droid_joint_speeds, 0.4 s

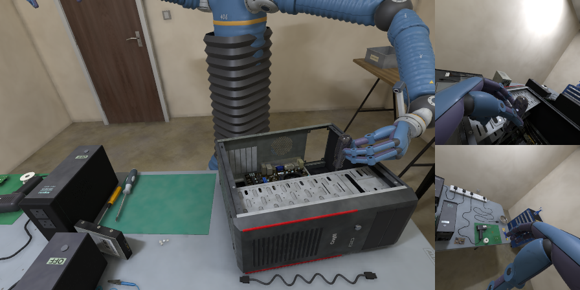R joints 106 19 -83 75 -109 84 -124, 870 12 627, 0 0 -100, 100 0 0, 116, tips 15 -27 139, 23 111 142, 6 111 142, -11 112 137. L joints -54 75 35 71 2 40 148, 511 915 232, 59 -72 -35, -78 -62 -5, 27, tips 15 -19 145, 24 -61 142, 6 -59 141, -10 -36 57. Torso joints 468. Camera 1057 1096 598, -50 -67 -55, -76 64 -9

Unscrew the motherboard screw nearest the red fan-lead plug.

[0.00, 0.00, 0.00, 0.00, 0.00, 0.00, 0.00, 0.00, 0.000, 0.000, 0.000, 0.000, 0.000, 0.000, 0.000, 0.000, 0.000, 0.000, 0.000, 0.000, -0.04, -0.01, 0.06, 0.01, -0.03, 0.00, 0.03, 0.90, 0.000, 0.003, 0.001, 0.000, -0.005, 0.002, 0.001, -0.004, 0.001, 0.000, 0.000, 0.000, 0.000]
